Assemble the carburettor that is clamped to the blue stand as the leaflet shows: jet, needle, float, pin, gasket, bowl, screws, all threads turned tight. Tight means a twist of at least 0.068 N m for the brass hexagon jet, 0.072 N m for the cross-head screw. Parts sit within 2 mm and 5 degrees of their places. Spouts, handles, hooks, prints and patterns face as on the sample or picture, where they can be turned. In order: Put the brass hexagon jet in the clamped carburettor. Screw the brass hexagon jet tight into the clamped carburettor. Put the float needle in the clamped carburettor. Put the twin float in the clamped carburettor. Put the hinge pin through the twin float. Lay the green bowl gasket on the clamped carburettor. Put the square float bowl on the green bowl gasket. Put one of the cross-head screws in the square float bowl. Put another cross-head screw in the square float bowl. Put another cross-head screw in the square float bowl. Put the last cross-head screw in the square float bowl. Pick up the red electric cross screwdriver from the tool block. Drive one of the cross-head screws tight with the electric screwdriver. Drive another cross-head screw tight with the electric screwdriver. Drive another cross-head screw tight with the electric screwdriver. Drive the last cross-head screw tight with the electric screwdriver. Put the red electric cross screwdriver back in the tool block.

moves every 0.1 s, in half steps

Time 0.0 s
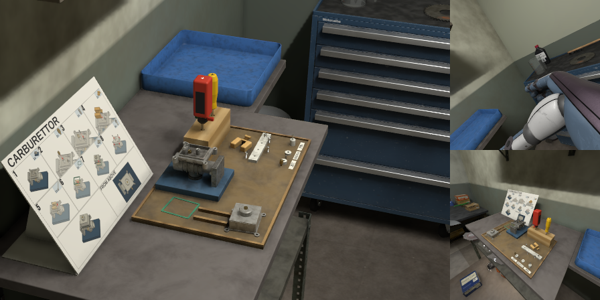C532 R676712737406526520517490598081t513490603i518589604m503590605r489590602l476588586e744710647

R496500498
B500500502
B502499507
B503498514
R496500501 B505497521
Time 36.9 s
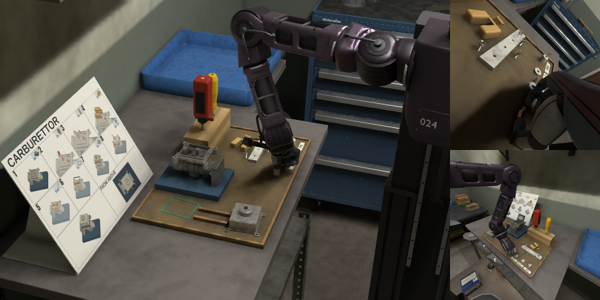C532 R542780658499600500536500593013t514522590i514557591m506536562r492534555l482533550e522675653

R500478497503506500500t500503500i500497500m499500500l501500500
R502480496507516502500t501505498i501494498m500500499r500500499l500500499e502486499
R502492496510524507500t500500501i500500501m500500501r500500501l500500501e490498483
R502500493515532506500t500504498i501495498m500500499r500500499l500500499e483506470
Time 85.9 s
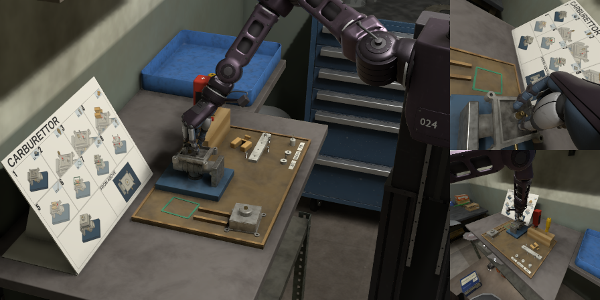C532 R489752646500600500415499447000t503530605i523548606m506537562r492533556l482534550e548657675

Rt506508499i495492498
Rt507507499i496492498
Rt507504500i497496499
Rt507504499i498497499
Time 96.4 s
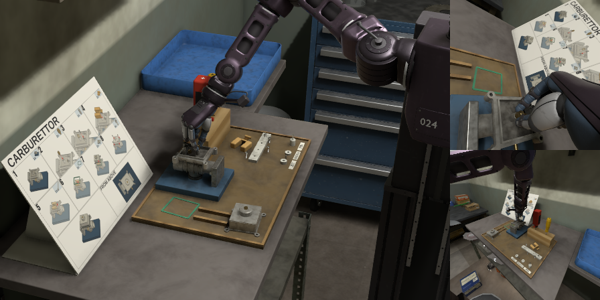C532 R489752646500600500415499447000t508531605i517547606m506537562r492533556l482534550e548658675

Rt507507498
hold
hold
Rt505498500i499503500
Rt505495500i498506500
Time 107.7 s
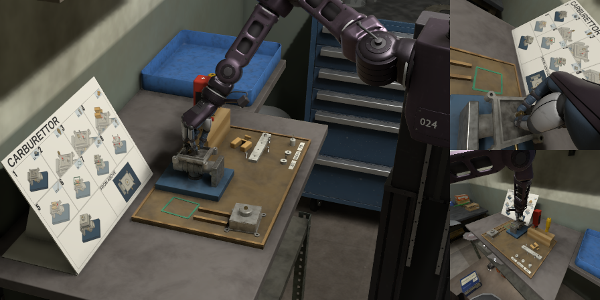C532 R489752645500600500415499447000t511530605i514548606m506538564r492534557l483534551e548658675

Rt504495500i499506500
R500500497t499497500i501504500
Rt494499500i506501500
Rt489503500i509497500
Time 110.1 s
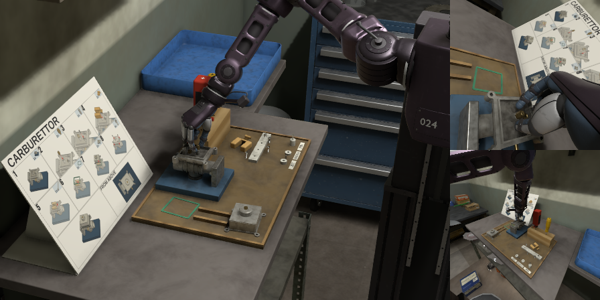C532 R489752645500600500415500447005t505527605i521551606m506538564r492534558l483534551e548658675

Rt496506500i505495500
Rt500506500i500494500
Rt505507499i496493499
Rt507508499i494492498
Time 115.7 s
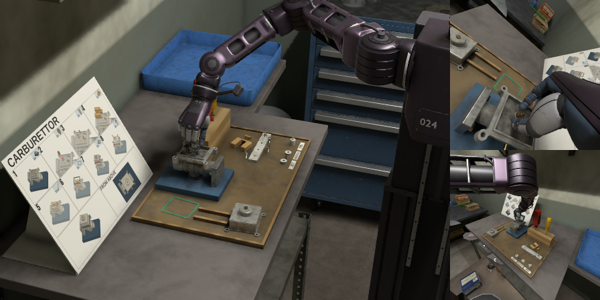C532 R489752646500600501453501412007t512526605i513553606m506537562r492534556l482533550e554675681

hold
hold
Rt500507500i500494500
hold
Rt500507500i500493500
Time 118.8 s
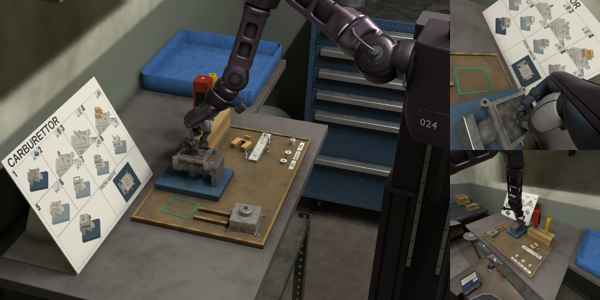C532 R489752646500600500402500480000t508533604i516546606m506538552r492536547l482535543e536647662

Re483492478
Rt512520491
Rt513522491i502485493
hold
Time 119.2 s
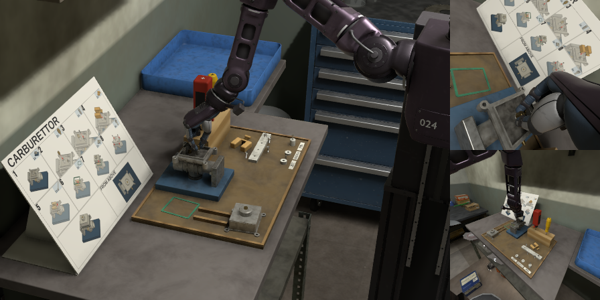C532 R489752646500600501402501483000t510532604i520545605m506538552r492536547l482535543e534646659

R503498500t509514495i500490495
Rt499502499i492498499
Rt497495500i493505501
R495498504501500502500t496493501i496506501
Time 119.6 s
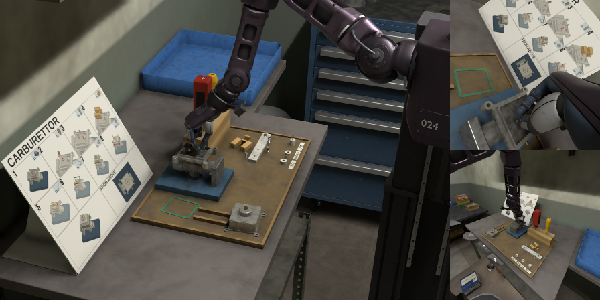C532 R489752644501600500402501482000t510531604i515542604m506538552r492536547l482535543e534646659

R496498508t498491500i498510501m500500501r500500501l500500501
Rt501493500i497513502m500499504r500500503l500500502
Rt503497500i497516502m500499505r500499503l500499502
Rt504500500i498508501r500498505l501498505
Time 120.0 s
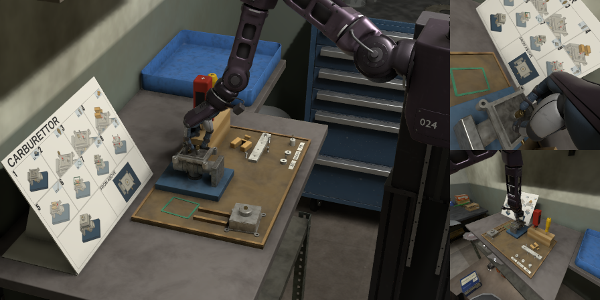C532 R489752646500600500402500483010t510524604i513556605m506537556r492535550l482534545e534646659

Ri500501500m500498504r500500503l500499503
Ri500497500m499499504r500500503
Rr500500503l500500501
Rr500500502l500500501
Rm500500502r500499502l501499502
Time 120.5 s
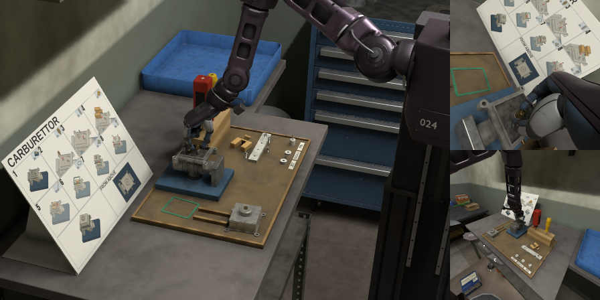C532 R489752646500600500402500482008t512525604i513555605m505536560r492534554l482533548e534646659

Ri500499500m500501502
R502500496500508500500t501504499i501495499m500501501
R502500496500520500500t501500500i500499500l500500501e477492470
R502500496500528500500t501506499i501493498e468490454
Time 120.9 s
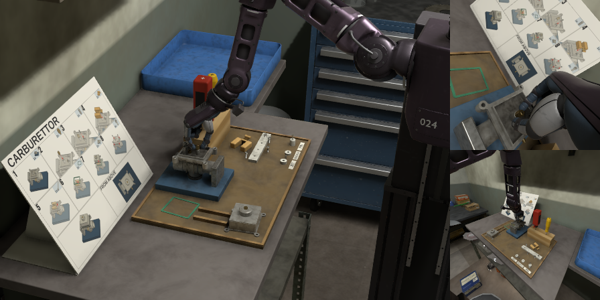C532 R489752646500600500400500490005t513527604i513552605m505537562r492533555l482532550e533645657

R500500497500532500500t500499501i500502501
R500500497500530500500e472498456
R502498499501530502500i499503501e467494442
R503500498501522502500e469496446
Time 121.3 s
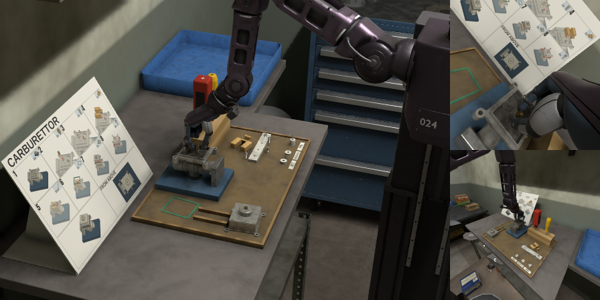C532 R489752646500600501401500510006t513526605i513553606m505537562r492533555l482533550e527643647

hold
hold
hold
hold
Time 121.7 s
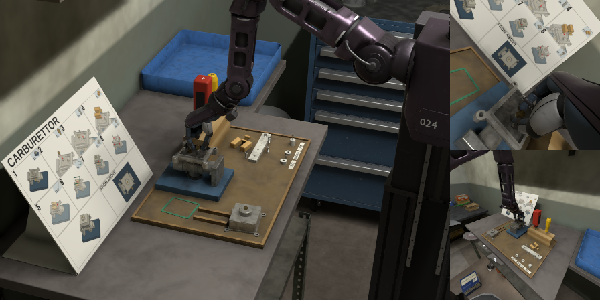C532 R489752646500600500401500513006t513526605i513553606m505537562r492533555l482533550e525643644

hold
R500498497t500506500i501494500
hold
Rt500506500i501493500
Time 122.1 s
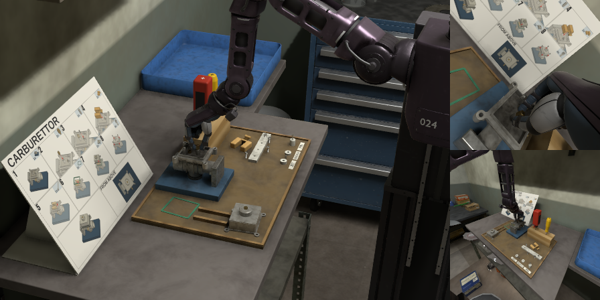C532 R489752646500600501401500513001t513529605i513549606m505537562r492533555l482533550e525643644

Rt500502499i501495499
Rt501509497i502490497r500500499l500500499
Rt502516494i503484493m500500497r500500498l501500498
Rt502521491i503480490r500500497
Rl501500498
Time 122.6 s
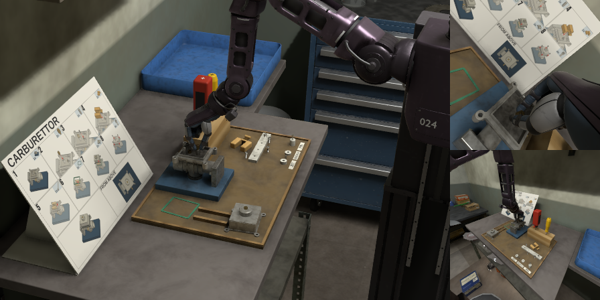C532 R489752646500600501401500513000t513530605i516547606m505537560r492533554l483533549e525643644

Rm500500497r500500498l500500498
Rt501516494i501484493r500500498l500500498
Rt501510497i500489496m500500497r500500498l500500498
Ri501490497m500500497r500500498
R502498499500508500500r500500498l500501498e486500468
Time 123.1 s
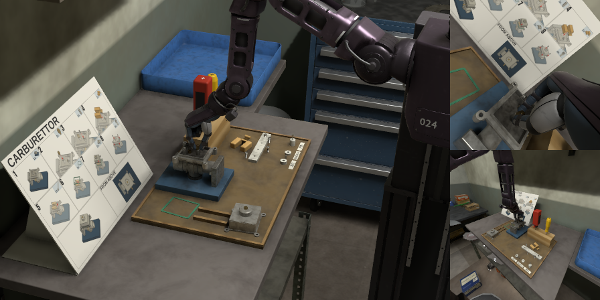C532 R489752646500600501401500513000t513530605i513547606m505537556r492533551l482533546e525643644

R502498499500520500500m500500498r500500498e470500430
R502498499500528500500t501511496i501489496m500500498l500501498e458506394
R500498497500532500500t501512496m500501498r500501499e460514383
R502498499500532500500i501488495l500501499e466524381
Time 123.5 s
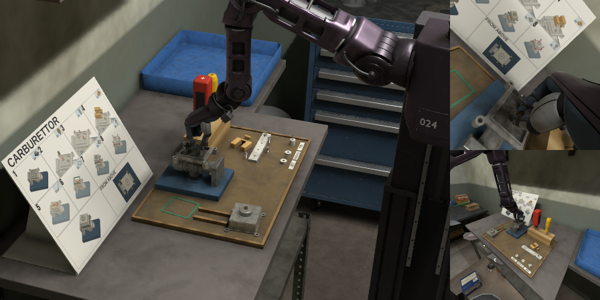C532 R489752646500600500404500528000t512530605i514547606m505537553r492533549l482534544e518644627

R502498499500532500500t502513496r499501499e475530386
R503498500500532500500r499501499e484534395
R504500499500532500500t504514495e489536406
R504498499500532500500r500501499e495534416
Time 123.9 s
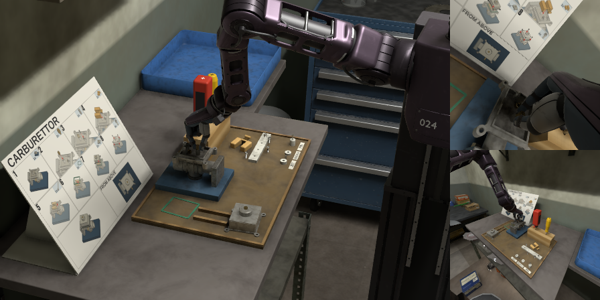C532 R488752646500600500412500548000t511530605i513547605m505538553r491535548l482535543e515650606

R504500499500532500500t505515495i502488495r500501499e499532428
R503500500500532500500i502487495e503526440
R503498500500532500500i502486495r500501499e504524449
R504498502500530500500t507516494i503485494
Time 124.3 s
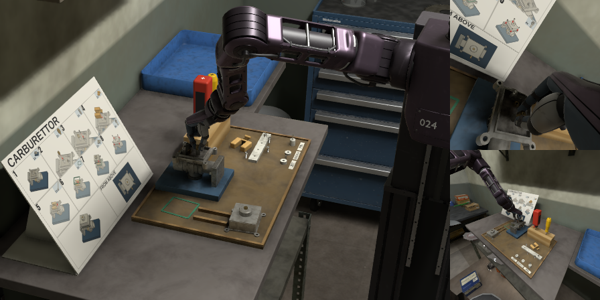C532 R488752645500600500424500565000t509531604i513547606m505538553r492536547l482535543e515655593

R504498502500530500500t508518493i503483493r500501500
R504498502500524500500t509519492i503482492
Rt509520492i501482491
Ri500481491
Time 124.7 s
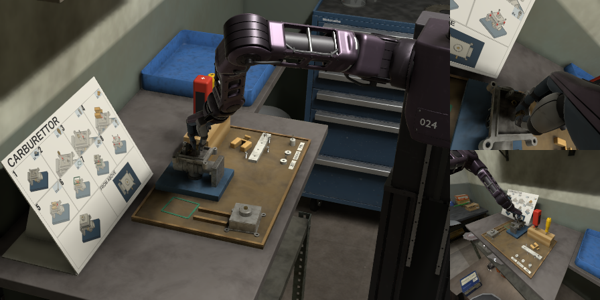C532 R489752646499600500435500576000t509532604i516546606m505538553r492536547l482535543e515656589

Rt510520492
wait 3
R504498502t512520491
hold
hold
R504498502t511519492i501482491
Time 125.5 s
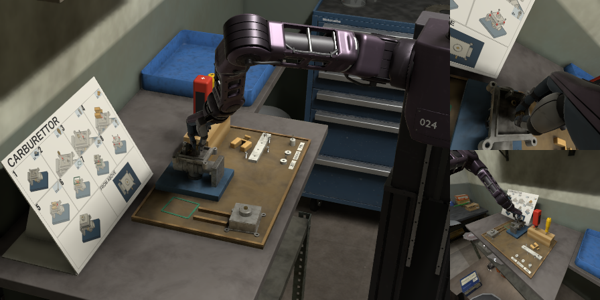C532 R489752646500600500435500576000t510531604i516546606m505538553r492536547l482535543e515656589

Rt505509498i500492497
Rt500499500i500501500
Rt500498500i501503500
Rt500496500i500505500
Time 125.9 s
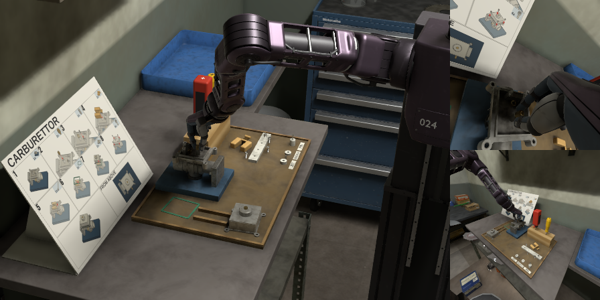C532 R489752646500600500435500576001t510529605i516547606m505538553r492536547l482535543e515656589

Rt501495500i499506500m500499503r500500501l500499502
Rt502496500i497505500m500500505r500500503l500499503
Rt502498500m500500505r500499503
Ri498501500m500500505r500498506l501499504
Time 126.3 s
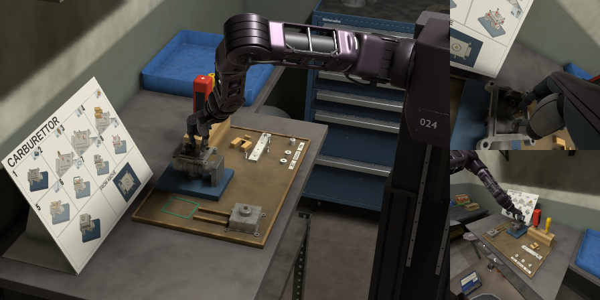C532 R489752646500600500435500576008t511525604i514554606m505537556r492536549l482534545e515656590

Rt501500500m500500503
Rr500500503l500499503
Rm500500502r500500502
Rl500500501
hold
Rm500500501
Rt500501500i499499500
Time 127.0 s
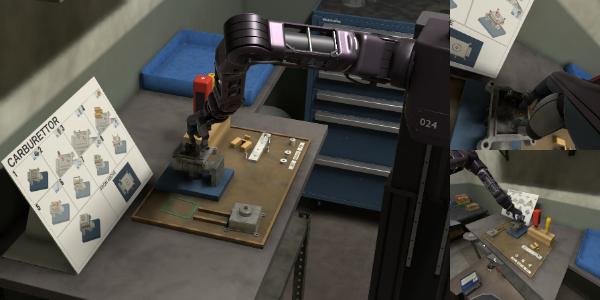C532 R489752646500600500435500576008t512525604i513554606m505537561r492534555l482533550e515656590

R502500499500510500500
R502500499500522500500i500499500m500499501
R502498499500532500500
R503498498502534499500
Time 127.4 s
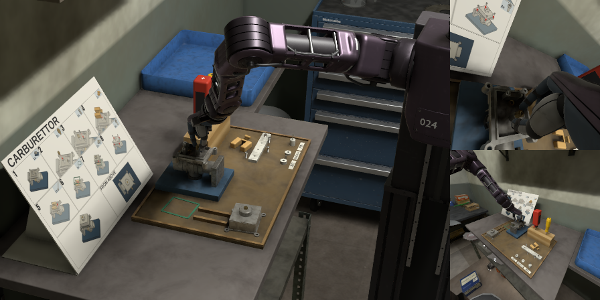C532 R489752646500600500447500585007t512526604i513553606m505536563r492534555l482533550e516657587

R502498496502534499500
R500500497500532500500
R502500499500524500500
hold
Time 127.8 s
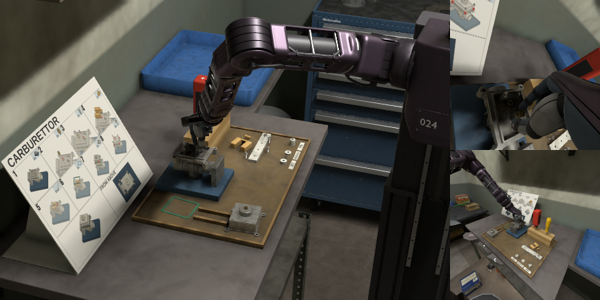C532 R489752646500600500463500593007t512526604i513553606m505536563r492534555l482533550e516657586

hold
hold
Rt500505500i500493500
hold
Rt500505500i501492499
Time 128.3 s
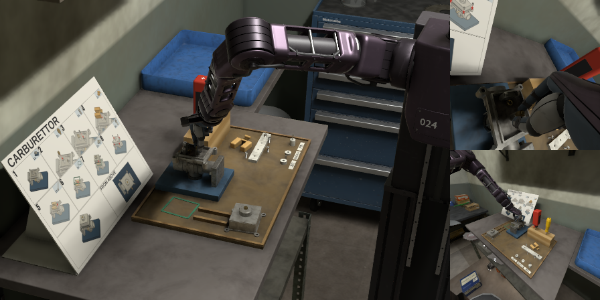C532 R489752646500600500464500593002t512529605i513549606m505536563r492534555l482533550e517657586

Rt500505500
Rt501506498i502491497
Rt502514495i503484494m500500498r500500498l500501498
Rt502521490i504477489m500500497l501500498
Ri504477489r500500498l501500498
Rt502521491i504476489m500500497r500500498l501500498
Ri504477489m500500497r500500498
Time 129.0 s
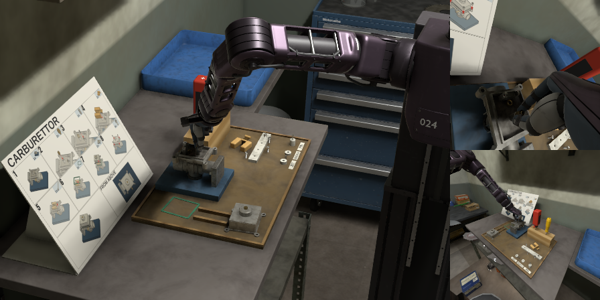C532 R489752646500600501464500593000t513531604i513546606m505536559r492534552l483533547e516657586

Rr500500498l500500498
Rm500500497r500500498l500500498
hold
Rm500500497r500500498l500501498
hold
R502498499500504500500r500501498
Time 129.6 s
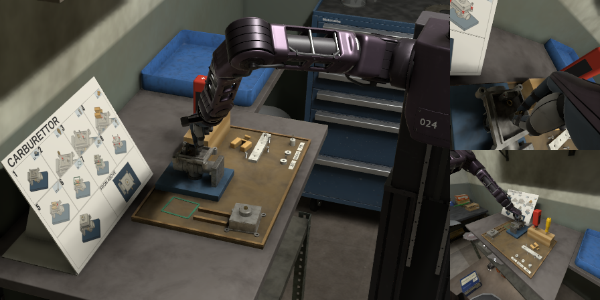C532 R489752646500600501464500593000t513530604i513546606m505536554r492534549l482534544e516657586

R502498499500514500500m500501499l500501499
R502498499498526501500
R503498498500532500500
R503498498500534500500m500501499r499501499
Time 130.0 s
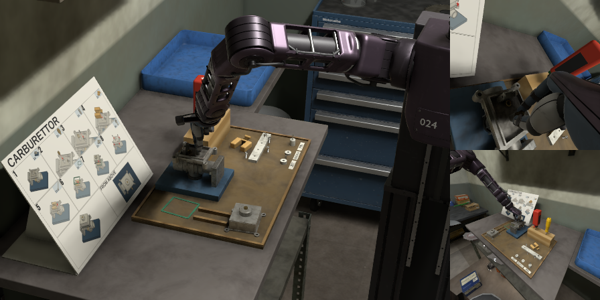C532 R489752646500600500477500597000t512531604i514546606m505537554r492535548l482535543e516656587

R503498498500532500500e495490524
R503498498500532500500
R503498498500532500500
R504498499500534500500e494492535
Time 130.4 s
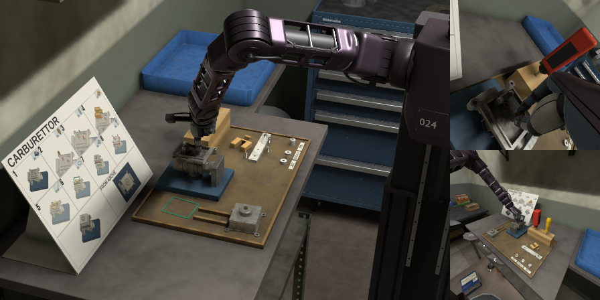C532 R489752646500600500499500600000t510531604i514546606m505538553r491536547l482535543e516655590

R503498498500534500500
R504498499500532500500t507521491e492492543
R504498499500532500500
R504498499500528500500e492496543
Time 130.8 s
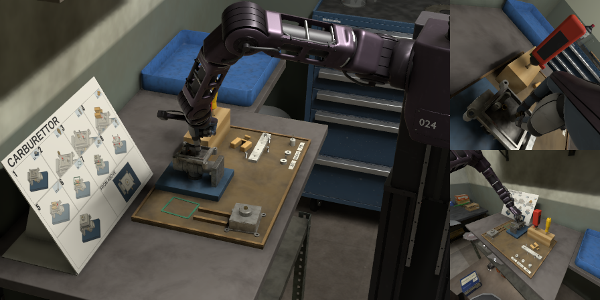C532 R489752646500600501521499598000t509531604i514546606m505538553r491536547l482535543e515653597

R505498496500518500500
Rt510521491i504479490
hold
hold
R503498498500500500500
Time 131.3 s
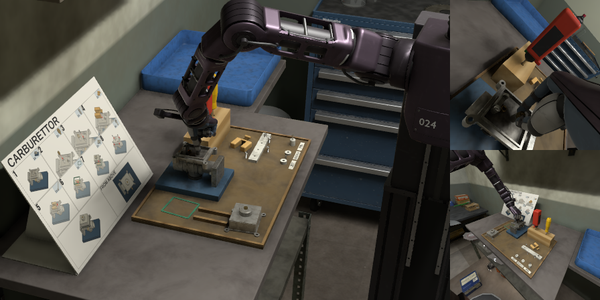C532 R489752646500600501529499596000t508531604i514545606m505538553r491536547l482535543e514653600

Rt512521491i504479490
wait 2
R502498499
hold
Rt512522490
hold
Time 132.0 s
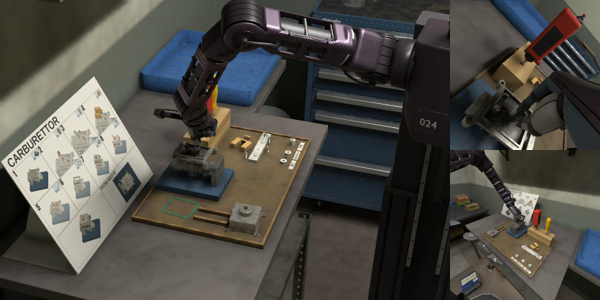C532 R489752646500600501529499596000t509531604i514545606m505538553r491536547l482535543e514653600

Rt512519492i503483492
Rt505508498i501492498
Rt500499500i500501500
Rt500497500i500503500
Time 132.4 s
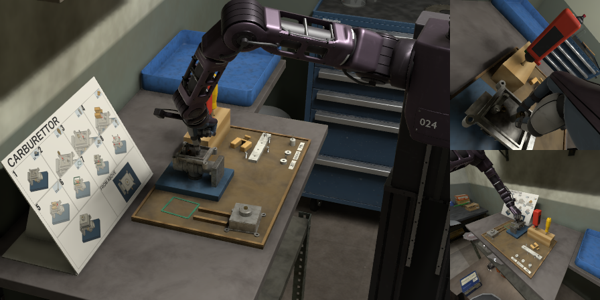C532 R489752646500600501529499596001t508529604i514547606m505538553r491536547l482535543e514653600

Rt501496500i500504499
Rt502494500i499507499m500498503r500500501l500500502
Rt503496500i499507499m500499503r500498505l500499503
Rt503499501i499505500m500499506r500499504l500498505
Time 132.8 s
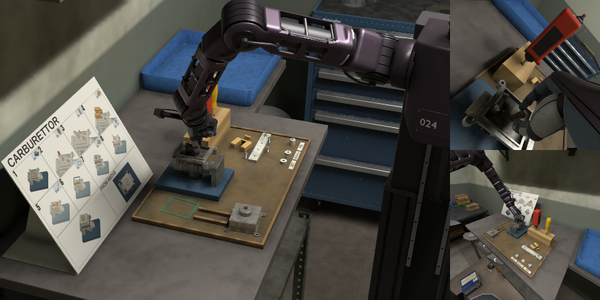C532 R489752646500600501529499596009t510524604i513554605m505537555r491535550l482534545e514653600

Rt502501500i499501500m500500504
Rr500500502l500500502
Rt501500500m500500502l501500501
Rt501500500m500500502r500500502l501500501
hold
Rm500500502r500500502l500500502
